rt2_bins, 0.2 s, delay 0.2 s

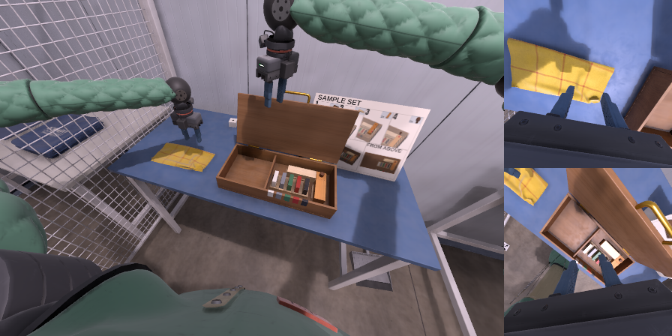R 643 54 343, 1 1 -100, 76 -65 0, 40. L 673 395 121, 0 0 -100, -7 -100 0, 50. Base. Head 12 48. Camera 141 20 588, 65 13 -74, 20 -98 0

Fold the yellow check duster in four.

0 152 115 131 129 128 156 163 128 128 128 128 128 128 140 128 128 128 128 128
